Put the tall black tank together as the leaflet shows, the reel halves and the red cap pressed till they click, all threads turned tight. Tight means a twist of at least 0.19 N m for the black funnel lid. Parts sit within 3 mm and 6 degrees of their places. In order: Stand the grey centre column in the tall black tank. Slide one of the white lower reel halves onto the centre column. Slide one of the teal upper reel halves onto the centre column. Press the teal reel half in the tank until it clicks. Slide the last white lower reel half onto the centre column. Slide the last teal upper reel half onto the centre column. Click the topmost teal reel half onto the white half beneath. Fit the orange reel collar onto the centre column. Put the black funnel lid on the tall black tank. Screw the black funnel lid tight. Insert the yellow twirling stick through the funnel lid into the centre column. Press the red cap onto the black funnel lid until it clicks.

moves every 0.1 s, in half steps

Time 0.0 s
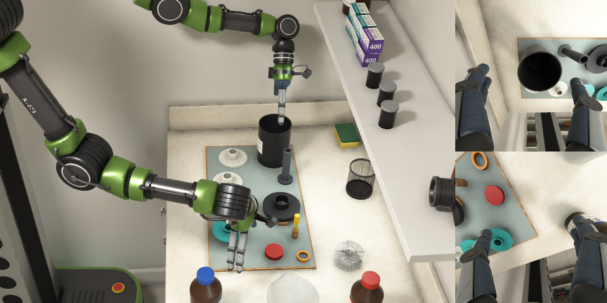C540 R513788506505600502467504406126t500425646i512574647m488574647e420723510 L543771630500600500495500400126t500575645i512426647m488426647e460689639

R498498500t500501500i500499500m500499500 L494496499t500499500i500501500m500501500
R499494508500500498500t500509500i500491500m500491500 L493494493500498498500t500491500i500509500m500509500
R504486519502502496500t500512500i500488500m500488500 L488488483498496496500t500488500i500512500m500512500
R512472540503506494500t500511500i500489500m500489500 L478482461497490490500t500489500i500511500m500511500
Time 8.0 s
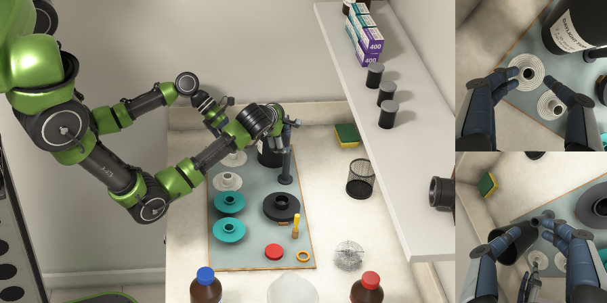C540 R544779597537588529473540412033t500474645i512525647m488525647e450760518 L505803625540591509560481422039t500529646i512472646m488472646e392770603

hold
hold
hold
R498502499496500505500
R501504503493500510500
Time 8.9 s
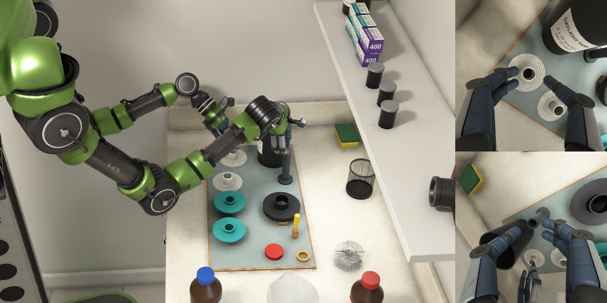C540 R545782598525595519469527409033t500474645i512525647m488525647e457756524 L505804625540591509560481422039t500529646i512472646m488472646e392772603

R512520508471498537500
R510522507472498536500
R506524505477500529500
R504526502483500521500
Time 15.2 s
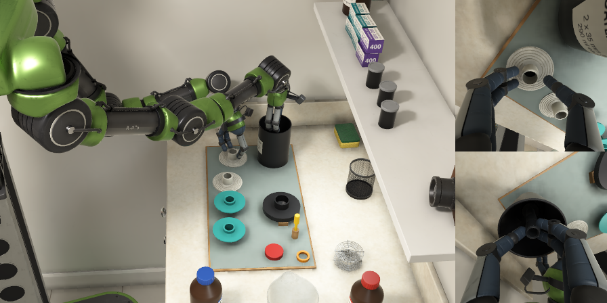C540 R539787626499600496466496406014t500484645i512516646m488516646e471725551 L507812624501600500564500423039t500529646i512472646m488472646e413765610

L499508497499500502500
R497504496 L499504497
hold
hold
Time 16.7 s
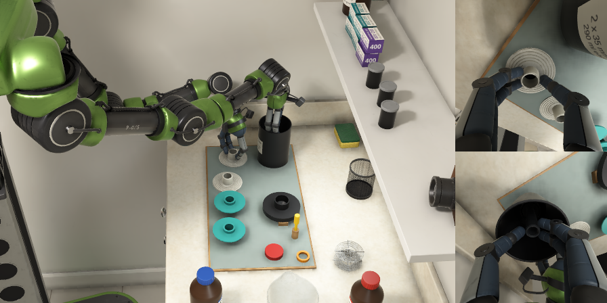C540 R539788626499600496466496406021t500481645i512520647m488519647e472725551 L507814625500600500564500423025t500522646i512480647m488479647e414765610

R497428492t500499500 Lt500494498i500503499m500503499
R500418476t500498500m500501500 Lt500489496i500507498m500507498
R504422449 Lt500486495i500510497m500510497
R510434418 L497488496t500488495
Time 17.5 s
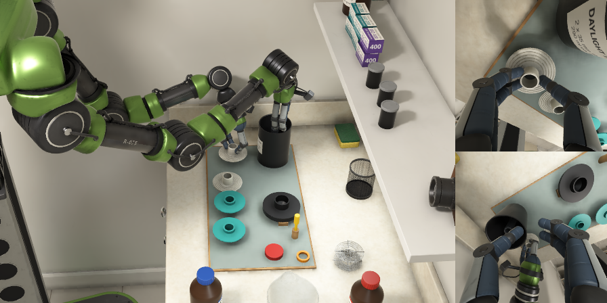C540 R542769604500600497466497406024t500479646i512520647m488520647e471738539 L507806625500600500564500423022t500520645i512480646m488480646e415765611

R516492357 L499360497
R516496357 L501354498
R518498358 L510352498
R518498358500500500500 L528370498
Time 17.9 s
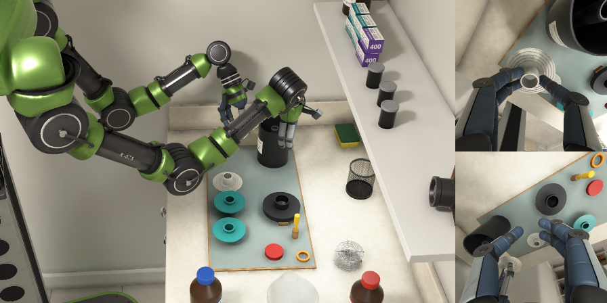C540 R546768581500600498466498406024t500479646i512520647m488520647e470746526 L508783625501600500564500423022t500520645i512480646m488480646e421762612

R518500358 L554396494
R518500358 L583436493
R518502358500500500500 L611474490
R519512361 L619502492
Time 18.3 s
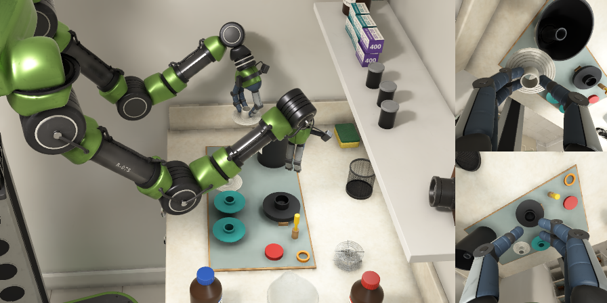C540 R549768559500600498466498406024t500479646i512520647m488520647e470750515 L520771624500600500564500423022t500520645i512480646m488480646e434753615

R518530367 L610516492
R515556379500500500500 L585516494
R512580395 L555512495
R508602413502500501500 L529506498
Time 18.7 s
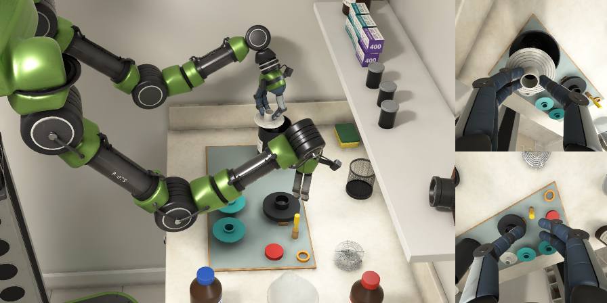C540 R552776538500600499466499406024t500479646i512520647m488520647e468754505 L535773622499600500564500423022t500520645i512480646m488480646e444744615

R506616432 L511504501
R504626444
R503628451501500498500
R503620455 L497502501
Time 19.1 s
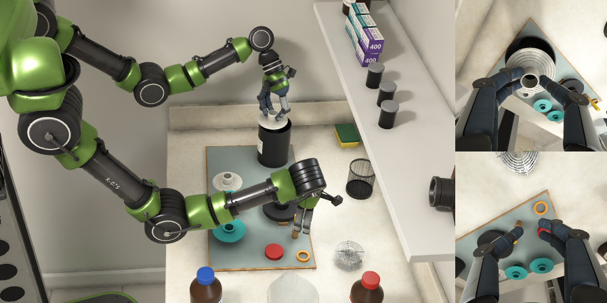C540 R554796528499600500466499406024t500479646i512520647m488520647e464758500 L537774623500600500564500423022t500520645i512480646m488480646e445743615

R503602461
R500574471
R500546482
hold
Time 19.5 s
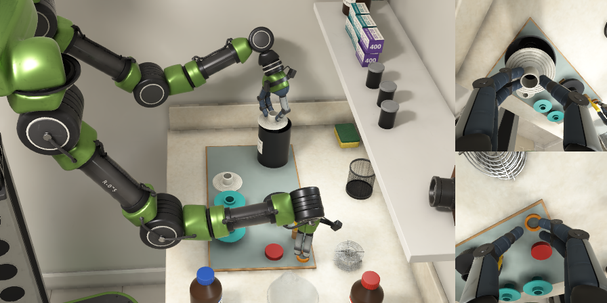C540 R554810522500600500466500406024t500479646i512520647m488520647e462759498 L537774623500600500564500423022t500520645i512480646m488480646e445743615

R497510496
hold
hold
hold
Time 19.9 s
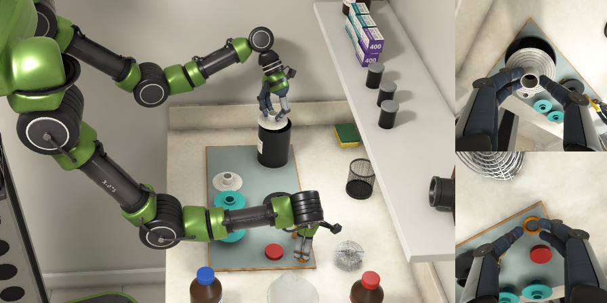C540 R554812522500600500466500406024t500479646i512520647m488520647e462759498 L537774623500600500564500423022t500520645i512480646m488480646e445743615

hold
hold
R497498501
R498498504
hold
R498498504
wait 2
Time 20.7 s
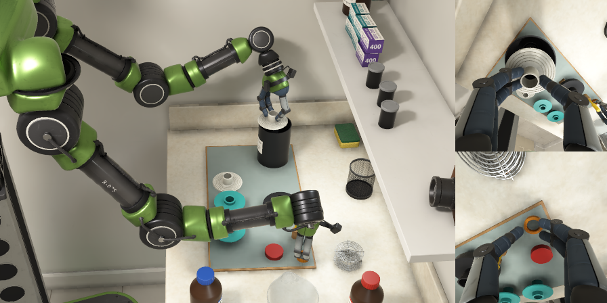C540 R554812523500600500466500406024t500479646i512520647m488520647e462759498 L537774623500600500564500423022t500520645i512480646m488480646e445743615

hold
L506504507501500503500
L511512514500500504500
L513526515499500506500
L510536511
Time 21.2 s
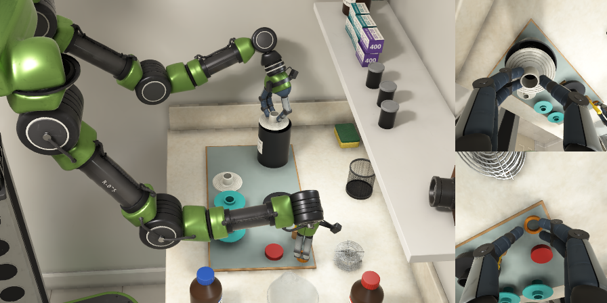C540 R554812523500600500466500406024t500479646i512520647m488520647e462759498 L539776624498600500564501423022t500520645i512480646m488480646e447740616

L504546506
L499548502
L497546501
L496538498
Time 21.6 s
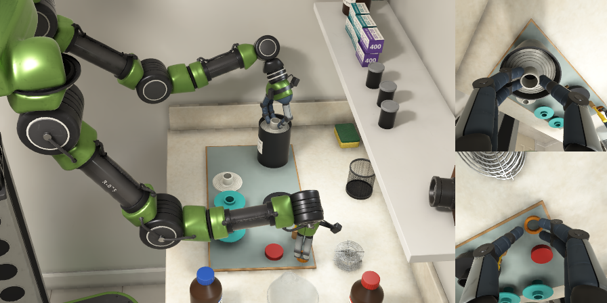C540 R554812523500600500466500406024t500479646i512520647m488520647e462759498 L540784625497600500564502423022t500520645i512480646m488480646e447740617

L496526498
hold
L497504501
hold
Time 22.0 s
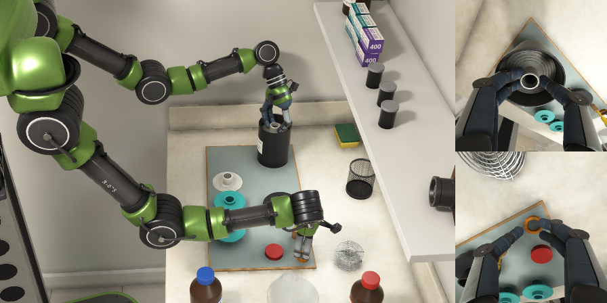C540 R554812523500600500466500406024t500479646i512520647m488520647e462759498 L539787625497600500564502423022t500520645i512480646m488480646e446741616

hold
hold
L498498499t500494498i500505498m500506498
L499498497t500499500i500501500m500501500
Lt500502500i500499500m500498500
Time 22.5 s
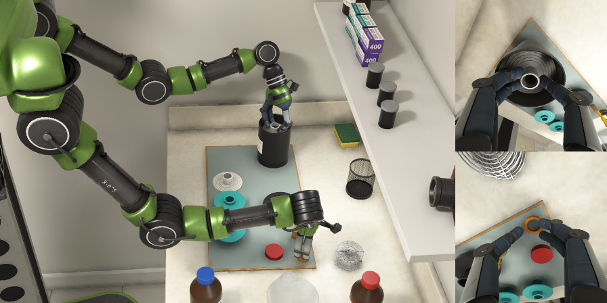C540 R554812523500600500466500406024t500479646i512520647m488520647e462759498 L540787625497600500564502423024t500521645i512480646m488480647e446741616

L498494499t500502500i500498500m500497500
L497482501i500498500m500498500
L496466500
L495446497
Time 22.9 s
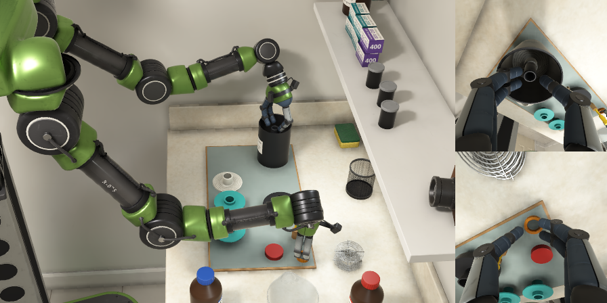C540 R554812523500600500466500406024t500479646i512520647m488520647e462759498 L540785625497600500564502423028t500522645i512478647m488477647e447741616

L490434489499498497500t500501500
L474442466499496493500
L457462442497496488500t500502500i500499500
L437482417494494484500
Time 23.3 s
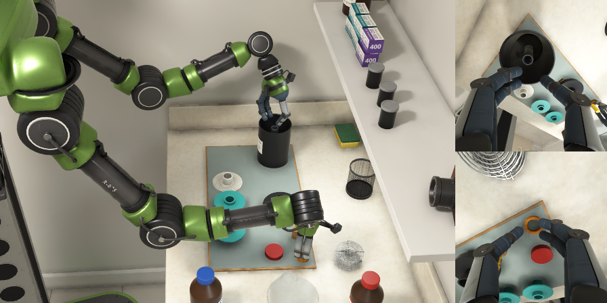C540 R554812523500600500466500406024t500479646i512520647m488520647e462759498 L536776619502600499566498425029t500524645i512477647m488477647e444744614

L425494401493492481500
L419510391492492479500
L417526390493490477500
L420544394493490477500
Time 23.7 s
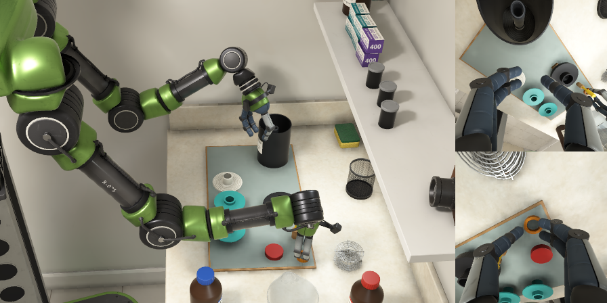C540 R554812522500600500466500406024t500479646i512520647m488520647e462759498 L524778601514599496569487428030t500525645i512477647m488477647e428758606

L423558395491490476500
L426568399491492476500
L428574404491492476500
L428576404493490477500
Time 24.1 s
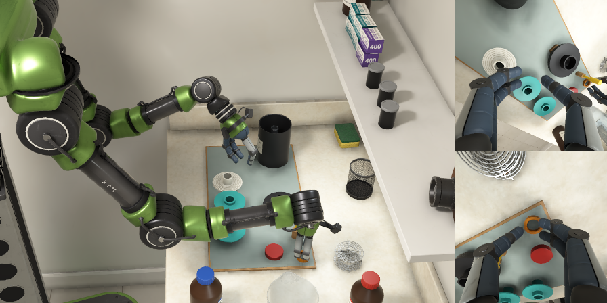C540 R554812523500600500466500406024t500479646i512520647m488520647e462759498 L512789585527596493570475433030t500525645i512477647m488477647e406769599

L431576408493490477500
L438566420494492480500
L448554436494494484500
L465536457496496489500
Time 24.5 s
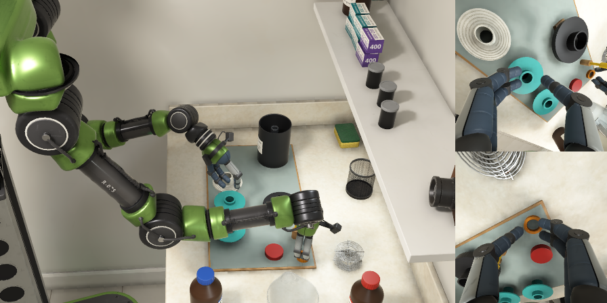C540 R554812522500600500466500406024t500479646i512520647m488520647e462759498 L503800572538592491570466437030t500525645i512477647m488477647e387772597

L479522475
L490510489
L495504496499500497500
hold
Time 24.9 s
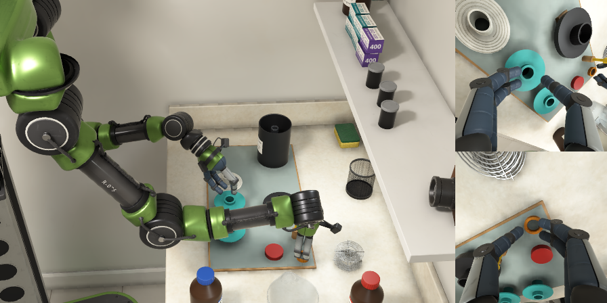C540 R554812523500600500466500406024t500479646i512520647m488520647e462759498 L502802570540591491569464438030t500525645i512477647m488477647e383773598

L496500498
hold
hold
hold
L498500499500500504500t500504500i500495500m500495500
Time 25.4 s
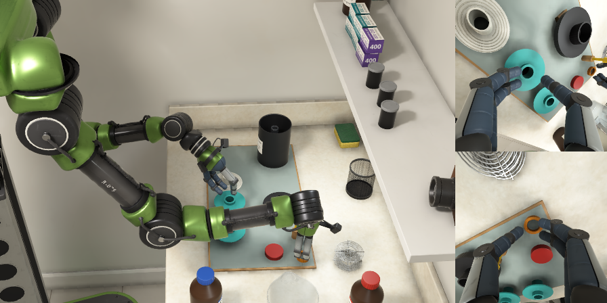C540 R554812523500600500466500406024t500479646i512520647m488520647e462759498 L502802569540591491569463438030t500525645i512477647m488477647e383773598

L500502500502500510500t500506500i500494500m500493500
L504506497504500520500
L506510496506500529500
L509512495509500537500
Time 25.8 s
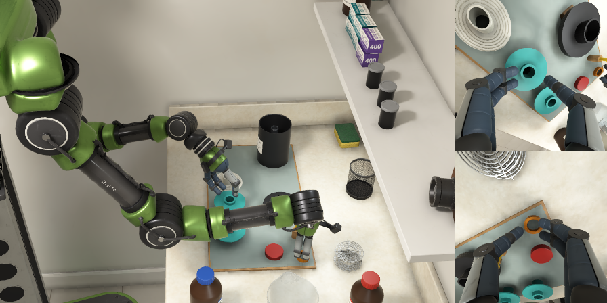C540 R554812523500600500466500406024t500479646i512520647m488520647e462759498 L502803569532595492572471437042t500530645i512471647m488471647e388772597

L509514495510500540500
L509516495512500541500
L506518496511500538500
L505520498508500530500
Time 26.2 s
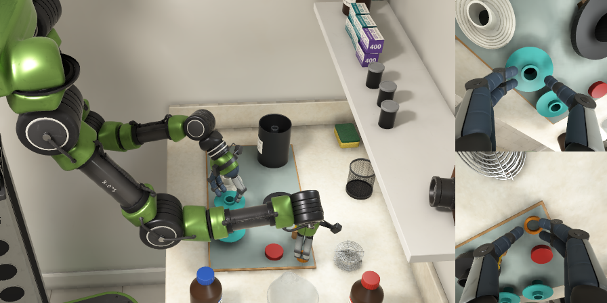C540 R554812523500600500466500406024t500479646i512520647m488520647e462759498 L503806568510600498576491436043t500530645i512471647m488471647e401770594

L503522499503500521500
L500520500501500512500
L498514499
L497508501
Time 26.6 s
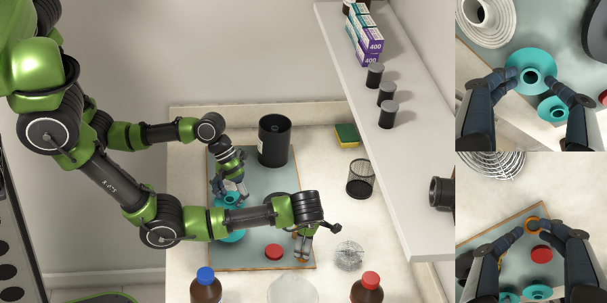C540 R554812522500600500466500406024t500479646i512520647m488520647e462759498 L504809568500600500577500436043t500530645i512471647m488470647e406768594

L497506501
hold
hold
L497504501t500496500i500504500m500504500
L499502502
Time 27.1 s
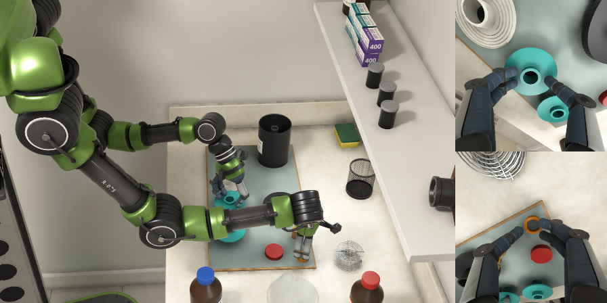C540 R554812522500600500466500406024t500479646i512520647m488520647e462759498 L504809568500600500577500436041t500530645i512471646m488471646e406768593

Lt500496500
R497498501 Lt500496500i500505500m500505500
Lt500496500m500504500
Lt500496500i500504500m500504500
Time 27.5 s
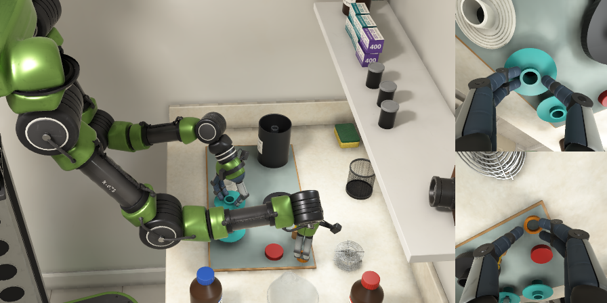C540 R554812522500600500466500406024t500479646i512520647m488520647e462759498 L504809568500600500577500436031t500525645i512476646m488477646e406768594

Lt500496500i500504500m500504500
Lt500496500i500504500m500504500
Lt500496500i500501500m500504500
L497500501t500498500i500502500m500501500
L497488501t500495498i500504499m500503499
L498472504t500492497i500507498m500506498
L505448513500498500500i500506498
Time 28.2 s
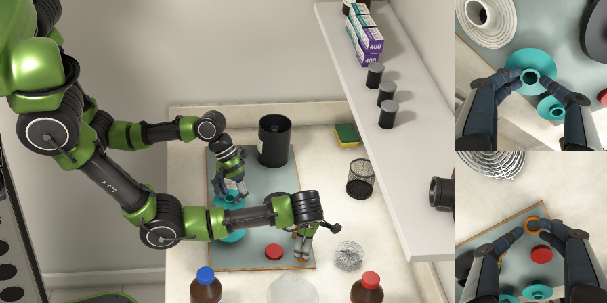C540 R554812523500600500466500406024t500479646i512520647m488520647e462759498 L504807568500600500577500436026t500522645i512478646m488479646e406768594

L515430529500496500500t500492498i500507498m500508498
L531420552500494500500t500493498
L543416573500494500500t500494499i500506499m500506499
L550414586500492500500i500505499
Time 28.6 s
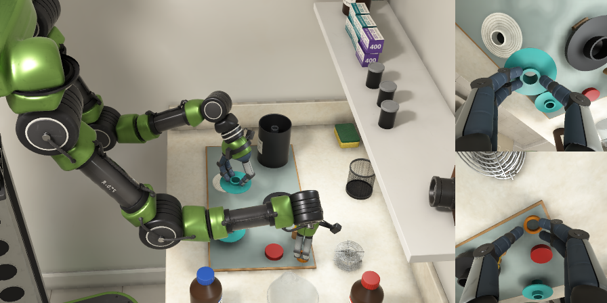C540 R554812522500600500466500406024t500479646i512520647m488520647e462759498 L508796575500600500578500438026t500522645i512478646m488479647e412766595

L554414592500492500500m500506498
L555414594500492500500t500493498
L555414594500492500500
L555414594503492499500
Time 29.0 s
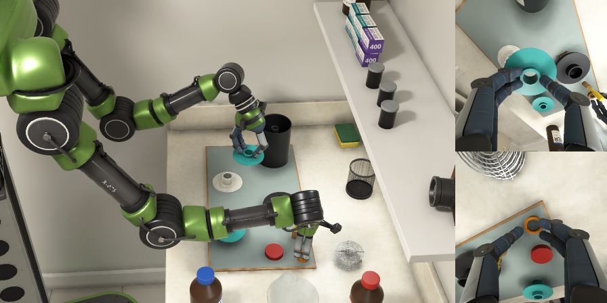C540 R554812523500600500466500406024t500479646i512520647m488520647e462759498 L519781592500600499581500442026t500522645i512478646m488479646e424761599

L555414594503490499500
L557418595503490499500
L558426598500490500500
L558450598500492500500
